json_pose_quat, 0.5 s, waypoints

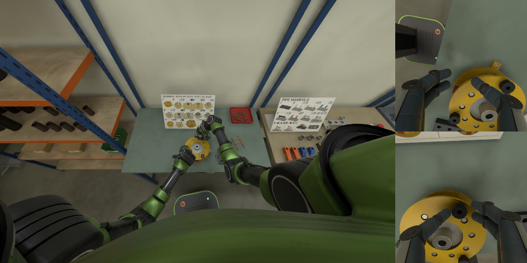R 550 -138 909, 0 -2 -100, -15 -99 2, 35, tips 0 -27 146, 12 25 147, -12 25 146. L 406 8 919, 0 0 -100, 100 8 0, 34, tips 0 26 145, 12 -25 147, -12 -26 146. Base. Head -11 60. Camera 99 -13 1828, 49 -9 -87, -19 -98 0
{"right": {"position": [0.550, -0.138, 0.909], "rotation": [0.009, 0.997, -0.075, 0.001], "gripper": 0.035, "thumb": [0.000, -0.027, 0.146], "index": [0.012, 0.025, 0.147], "middle": [-0.012, 0.025, 0.146]}, "left": {"position": [0.406, 0.008, 0.919], "rotation": [0.000, -0.680, -0.733, -0.002], "gripper": 0.034, "thumb": [0.000, 0.026, 0.145], "index": [0.012, -0.025, 0.147], "middle": [-0.012, -0.026, 0.146]}, "base": [0.000, 0.000, 0.000], "head": [-0.186, 1.050]}

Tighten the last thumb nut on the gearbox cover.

{"right": {"position": [0.552, -0.136, 0.910], "rotation": [0.001, 0.817, 0.576, -0.001]}, "left": {"middle": [-0.012, -0.025, 0.146]}}
